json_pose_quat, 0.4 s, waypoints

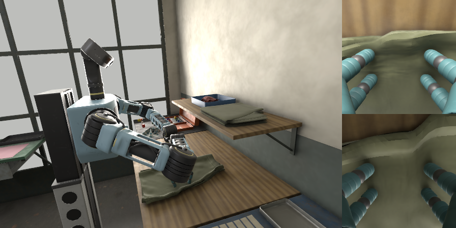R 384 -58 19, 1 0 -100, -100 0 -1, 59, tips 19 -38 131, 19 38 131, -19 38 131, -19 -38 131. L 384 95 20, 0 0 -100, 100 0 0, 59, tips 19 38 131, 19 -37 131, -19 -37 131, -19 38 131. Base. Camera 161 -837 589, 24 94 -25, 96 -27 -8
{"right": {"position": [0.384, -0.058, 0.019], "rotation": [0.001, -0.706, 0.708, -0.002], "gripper": 0.059, "thumb": [0.019, -0.038, 0.131], "index": [0.019, 0.038, 0.131], "middle": [-0.019, 0.038, 0.131], "ring": [-0.019, -0.038, 0.131]}, "left": {"position": [0.384, 0.095, 0.020], "rotation": [0.001, 0.708, 0.706, 0.000], "gripper": 0.059, "thumb": [0.019, 0.038, 0.131], "index": [0.019, -0.037, 0.131], "middle": [-0.019, -0.037, 0.131], "ring": [-0.019, 0.038, 0.131]}, "base": [0.000, 0.000, 0.000]}

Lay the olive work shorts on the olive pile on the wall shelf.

{"right": {"position": [0.384, -0.058, 0.016], "gripper": 0.060}, "left": {"position": [0.384, 0.096, 0.016], "gripper": 0.061, "thumb": [0.019, 0.038, 0.132], "index": [0.019, -0.040, 0.131], "middle": [-0.019, -0.038, 0.132]}}
